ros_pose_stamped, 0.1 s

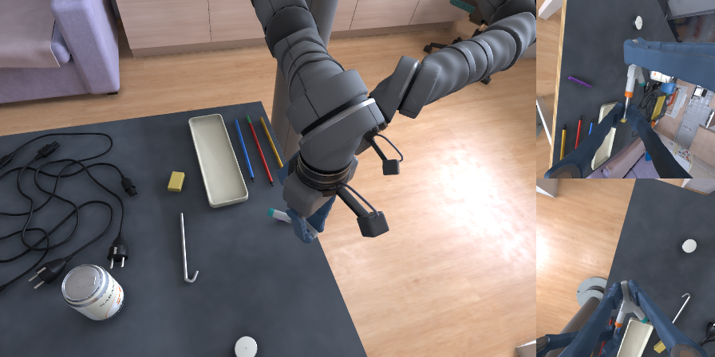R 664 -157 139, 1 8 -100, 56 -83 -6, 12. L 560 -174 143, 15 -74 -66, 15 -64 75, 5. Camera 891 -301 608, -58 16 -80, 16 98 8
right_pose: {position: {x: 0.6640, y: -0.1572, z: 0.1395}, orientation: {x: -0.956, y: -0.291, z: -0.015, w: 0.038}}
right_gripper: {position: 0.0125}
left_pose: {position: {x: 0.5599, y: -0.1744, z: 0.1434}, orientation: {x: 0.905, y: 0.098, z: 0.038, w: 0.411}}
left_gripper: {position: 0.0055}

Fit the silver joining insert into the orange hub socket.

right_pose: {position: {x: 0.6637, y: -0.1572, z: 0.1394}, orientation: {x: -0.956, y: -0.291, z: -0.015, w: 0.038}}
right_gripper: {position: 0.0001}
left_pose: {position: {x: 0.5662, y: -0.1734, z: 0.1434}, orientation: {x: 0.906, y: 0.099, z: 0.038, w: 0.411}}
left_gripper: {position: 0.0004}
